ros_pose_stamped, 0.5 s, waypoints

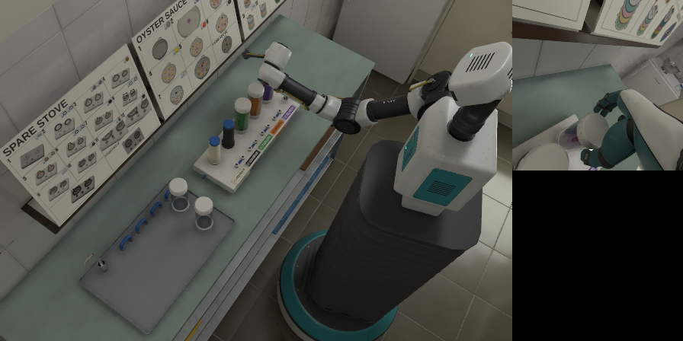R 536 -395 192, -1 1 -100, 22 -97 -1, 64, tips 15 7 124, 24 86 125, 6 86 125, -10 40 66, -22 40 59. Base. Camera 353 784 1485, 8 -51 -86, -96 -27 8
pose: {position: {x: 0.5361, y: -0.3949, z: 0.1920}, orientation: {x: -0.994, y: -0.112, z: 0.004, w: 0.003}}
gripper: {position: 0.0637}
thumb: {thumb_x: 0.0149, thumb_y: 0.0073, thumb_z: 0.1245}
index: {index_x: 0.0240, index_y: 0.0857, index_z: 0.1252}
middle: {middle_x: 0.0062, middle_y: 0.0863, middle_z: 0.1254}
ring: {ring_x: -0.0098, ring_y: 0.0402, ring_z: 0.0655}
little: {little_x: -0.0216, little_y: 0.0398, little_z: 0.0588}
base: {forward: 0.0000, left: 0.0000, turn_left: 0.000}

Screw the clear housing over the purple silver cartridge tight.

pose: {position: {x: 0.5361, y: -0.3950, z: 0.1923}, orientation: {x: -0.806, y: -0.592, z: 0.001, w: 0.000}}
gripper: {position: 0.0640}
thumb: {thumb_x: 0.0150, thumb_y: 0.0067, thumb_z: 0.1245}
index: {index_x: 0.0240, index_y: 0.0851, index_z: 0.1251}
middle: {middle_x: 0.0061, middle_y: 0.0865, middle_z: 0.1254}
ring: {ring_x: -0.0098, ring_y: 0.0404, ring_z: 0.0655}
little: {little_x: -0.0207, little_y: 0.0388, little_z: 0.0596}
base: {forward: -0.0002, left: -0.0002, turn_left: 0.000}
